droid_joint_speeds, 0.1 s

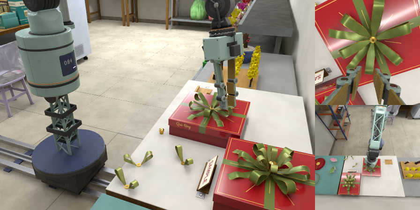R joints 10 59 73 -10 35 30, 1046 -218 147, 21 -14 -97, 54 84 0, 32. Torso joints 227. Base. Camera 1130 -1101 600, -33 81 -48, 93 38 -1

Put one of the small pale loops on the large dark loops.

[0.11, -0.14, 0.19, -0.21, -0.07, 0.57, 0.82, 0.000, 0.000, 0.000, 0.00]
